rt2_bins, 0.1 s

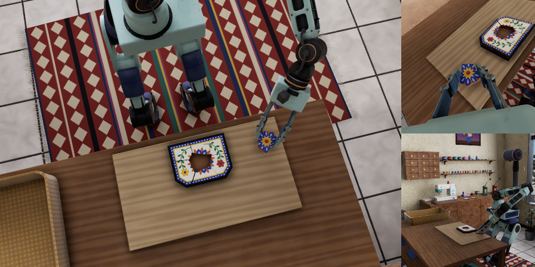R 476 254 74, 55 -46 -70, -64 -77 0, 48. Camera 638 -12 1062, -23 7 -97, 27 96 1

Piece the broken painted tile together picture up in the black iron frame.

0 131 123 129 128 128 143 191
